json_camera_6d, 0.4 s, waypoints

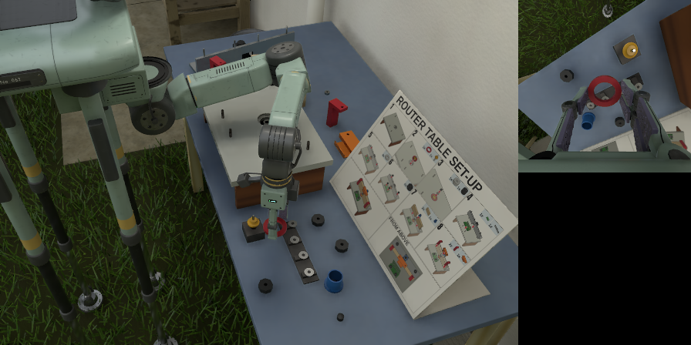R 38 116 1158, 0 71 71, 21 -69 69, 52. Base. Camera 1030, 1 -70 -71
{"arm": {"position": [0.038, 0.116, 1.158], "rotation": [-0.977, -0.149, 0.152, 0.213, -0.691, 0.690], "gripper": 0.052}, "base": [0.000, 0.000, 0.000]}

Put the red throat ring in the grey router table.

{"arm": {"position": [0.031, -0.014, 1.235], "rotation": [-0.999, 0.023, -0.028, -0.036, -0.711, 0.703], "gripper": 0.047}, "base": [0.000, 0.000, 0.000]}
